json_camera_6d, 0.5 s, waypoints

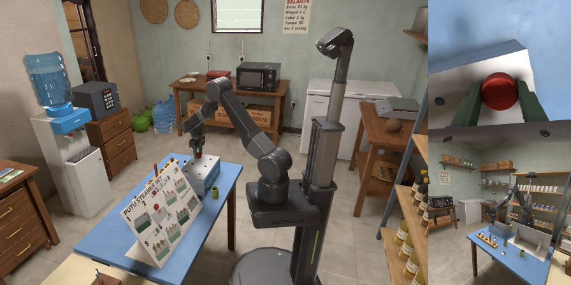R -100 77 1701, 4 88 47, 52 -42 74, 43. Base. Camera 998, -4 -88 -47
{"arm": {"position": [-0.100, 0.077, 1.701], "rotation": [-0.855, -0.215, 0.473, 0.518, -0.421, 0.745], "gripper": 0.043}, "base": [0.000, 0.000, 0.000]}

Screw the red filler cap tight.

{"arm": {"position": [-0.101, 0.076, 1.701], "rotation": [-0.870, -0.200, 0.450, 0.491, -0.427, 0.760], "gripper": 0.058}, "base": [0.000, 0.000, 0.000]}
